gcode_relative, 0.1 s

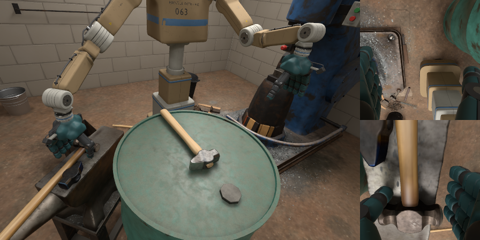R 355 -697 25, 0 0 -100, -69 -73 0, 101, tips 0 -65 180, 43 62 183, 14 62 183, -14 62 183, -43 62 183. L 653 241 295, 0 0 -100, 0 -100 0, 156, tips 0 97 180, 43 -93 183, 14 -93 183, -14 -93 183, -43 -93 183. Camera 1063 -627 647, -68 45 -58, 50 86 9

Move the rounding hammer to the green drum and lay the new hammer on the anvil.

T1 G91 G1 X-0.3 Y-0.3 Z2.2 A0.0 B0.0 C0.0 S97.4
T1 M100 (thumb) 0.0 4.0 -0.2
T1 M100 (index) 0.0 -3.6 0.0
T1 M100 (middle) 0.0 -3.6 0.0
T1 M100 (ring) 0.0 -3.6 0.0
T1 M100 (little) 0.0 -3.6 0.0
